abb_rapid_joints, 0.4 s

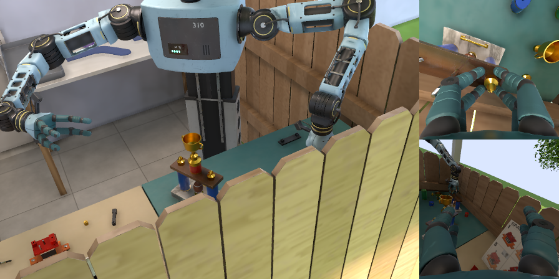R joints 66 64 -73 76 -10 70 153, 542 -225 389, 16 98 -7, 93 -12 35, 112, tips 19 -66 131, 19 66 131, -19 66 131, -19 -66 131. L joints 22 103 -53 121 84 -58 -9, 319 430 156, 0 0 -100, -84 55 0, 13, tips 19 15 132, 19 -15 131, -19 -15 131, -19 14 131. Torso joints 793. Base. Camera 1304 374 1035, -75 -22 -62, -22 97 -8
T_ROB_R: MoveAbsJ [65.5,64.5,-73.0,76.1,-10.3,69.8,152.8], vmax, fine, tool0;
T_ROB_R: g_MoveTo 111.7;
T_ROB_R: Set_thumb [18.6,-65.8,131.2];
T_ROB_R: Set_index [18.6,65.7,131.2];
T_ROB_R: Set_middle [-18.6,65.7,131.2];
T_ROB_R: Set_ring [-18.6,-65.7,131.2];
T_ROB_L: MoveAbsJ [21.6,102.7,-52.8,120.9,84.3,-57.8,-8.8], vmax, fine, tool0;
T_ROB_L: g_MoveTo 13.1;
T_ROB_L: Set_thumb [18.6,14.6,131.5];
T_ROB_L: Set_index [18.6,-14.7,130.8];
T_ROB_L: Set_middle [-18.6,-14.6,131.1];
T_ROB_L: Set_ring [-18.6,14.3,130.8];
Set_torso [792.7];
Set_base [0.0,0.0,0.0];

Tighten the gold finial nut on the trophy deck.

T_ROB_R: MoveAbsJ [65.5,64.4,-73.0,76.0,-10.3,69.8,152.8], vmax, fine, tool0;
T_ROB_L: MoveAbsJ [22.1,102.5,-53.2,120.9,84.4,-58.0,50.5], vmax, fine, tool0;
T_ROB_L: g_MoveTo 13.8;
T_ROB_L: Set_thumb [18.6,14.5,131.5];
T_ROB_L: Set_index [18.6,-15.0,130.5];
T_ROB_L: Set_middle [-18.6,-14.8,131.1];
T_ROB_L: Set_ring [-18.6,14.2,130.6];
Set_base [-0.2,-0.1,0.0];
